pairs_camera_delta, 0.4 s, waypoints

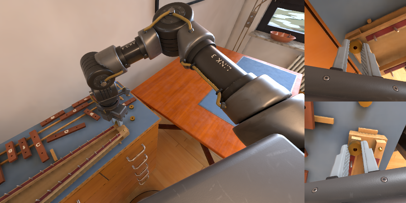R -157 92 594, 0 64 76, 91 32 -27, 22. L -523 327 391, 0 65 76, 100 -2 1, 22. Base. Camera 1522, 0 -65 -76

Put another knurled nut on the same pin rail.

R: position x=-1 y=+0 z=+1 rotation rx=-0.2 ry=+35.3 rz=+41.8 grip=-22 | L: position x=-1 y=+1 z=+2 rotation rx=+0.0 ry=+35.5 rz=+42.3 grip=-22 | base forward=+0 left=+0 turn_left=+0.0
